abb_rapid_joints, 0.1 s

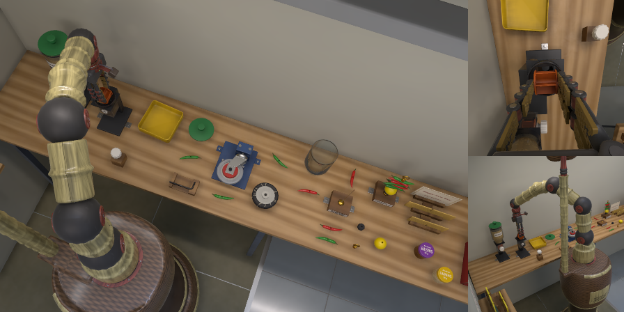R joints -33 6 45 73 0 57 -62, 526 324 232, -1 -1 -100, -100 -10 1, 41. Torso joints 267. Base. Camera -45 -354 1604, 37 10 -92, 41 -91 6
MoveAbsJ [-33.1,5.8,45.4,72.6,0.0,56.7,-62.5], vmax, fine, tool0;
g_MoveTo 41.2;
Set_torso [267.0];
Set_base [0.0,0.0,0.0];

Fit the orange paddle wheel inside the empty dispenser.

MoveAbsJ [-33.2,6.4,45.9,72.7,-0.1,55.5,-62.6], vmax, fine, tool0;
g_MoveTo 31.6;
Set_base [-0.1,0.0,0.0];
